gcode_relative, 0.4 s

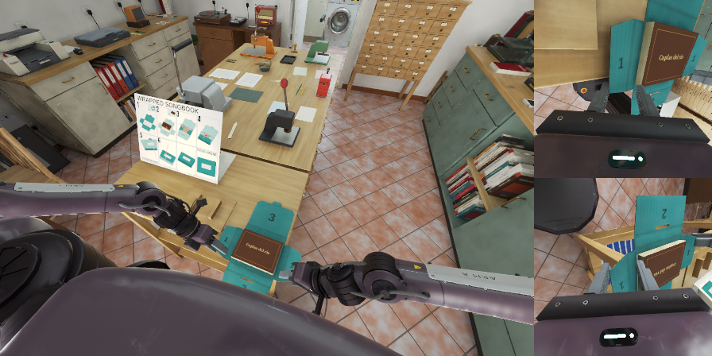R 259 4 27, 1 55 -84, 1 84 55, 44. L 263 250 26, -1 -55 -83, -1 -83 55, 45. Base. Head 20 52. Camera 126 28 669, 58 21 -78, 34 -94 0

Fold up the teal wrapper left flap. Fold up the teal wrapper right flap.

T1 G91 G1 X0.3 Y19.6 Z36.9 A-5.7 B0.0 C0.0 S43.7
T2 G91 G1 X-0.1 Y-20.3 Z36.8 A5.7 B-0.2 C0.1 S44.4
